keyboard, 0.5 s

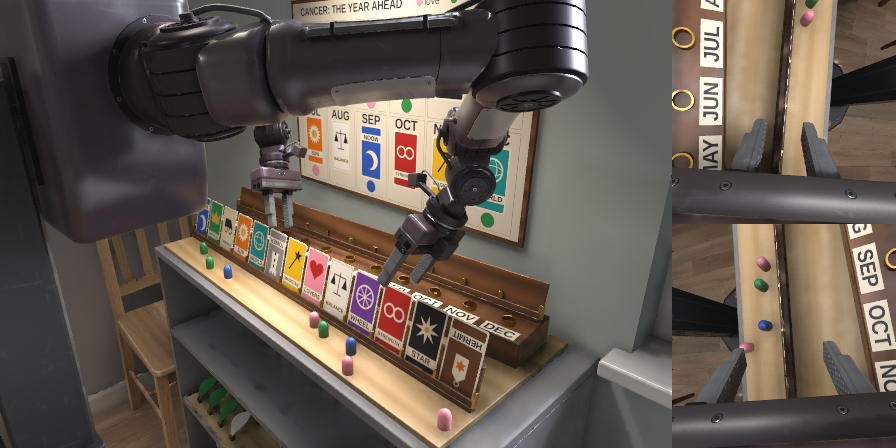R 103 388 757, -46 87 17, 73 26 63, 75. L -136 389 1040, 9 88 -47, -74 -26 -62, 34. Base. Camera 1428, -1 36 93, 100 2 0

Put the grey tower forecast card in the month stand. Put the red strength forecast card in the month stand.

R> a7 f34 s6 x42 L> a7 f33 s6
